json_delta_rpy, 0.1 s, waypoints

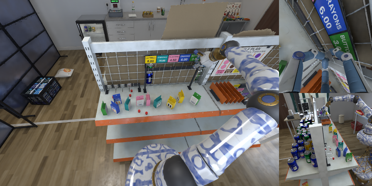R 647 -330 248, 66 3 -75, 42 -85 33, 10, tips 0 -11 133, 15 9 149, -10 5 132. Base. Camera 20 142 681, 68 -8 -73, -11 -99 0

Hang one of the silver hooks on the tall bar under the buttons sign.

{"arm": {"position": {"x": 7.1, "y": -0.8, "z": -6.2}, "rotation": {"roll": -0.1, "pitch": -0.5, "yaw": 0.5}, "grip": 0.00, "thumb": {"thumb_x": 0.0, "thumb_y": 0.6, "thumb_z": -0.1}, "index": {"index_x": -7.0, "index_y": -4.4, "index_z": -3.2}, "middle": {"middle_x": 0.2, "middle_y": 0.6, "middle_z": 0.6}}, "base": {"forward": 0.5, "left": -0.3, "turn_left": 0.0}}
